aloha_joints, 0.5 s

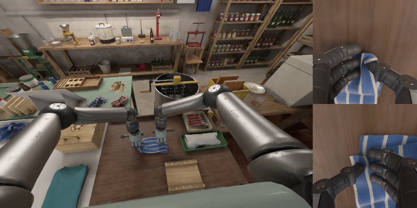R joints 81 13 -124 84 -55 -4 -18, 483 -78 17, -3 -1 -100, -100 -1 3, 7, tips 0 -10 141, 23 13 145, 0 14 144, -23 14 144. L joints 76 19 -115 85 -60 -9 -24, 474 95 16, -4 -1 -100, 100 0 -4, 9, tips 0 11 141, 23 -15 145, 0 -16 144, -23 -15 145. Torso joints 851. Base. Camera 134 -9 779, 68 -8 -73, -11 -99 0
[1.324, 0.331, -2.001, 1.487, -1.052, -0.151, -0.418, 0.07, 0.000, 0.011, 0.141, 0.023, -0.015, 0.145, 0.000, -0.016, 0.144, -0.023, -0.015, 0.145, 1.420, 0.219, -2.165, 1.461, -0.952, -0.062, -0.319, 0.05, 0.000, -0.010, 0.141, 0.023, 0.013, 0.145, 0.000, 0.014, 0.144, -0.023, 0.014, 0.144, 0.851, 0.000, 0.000, 0.000]

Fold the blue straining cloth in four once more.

[1.320, 0.330, -2.006, 1.494, -1.051, -0.169, -0.410, 0.04, 0.000, 0.011, 0.142, 0.023, -0.012, 0.145, 0.000, -0.013, 0.146, -0.023, -0.013, 0.145, 1.414, 0.218, -2.168, 1.456, -0.947, -0.066, -0.321, 0.05, 0.000, -0.012, 0.143, 0.023, 0.012, 0.145, 0.000, 0.013, 0.145, -0.023, 0.013, 0.145, 0.851, 0.000, 0.000, 0.000]
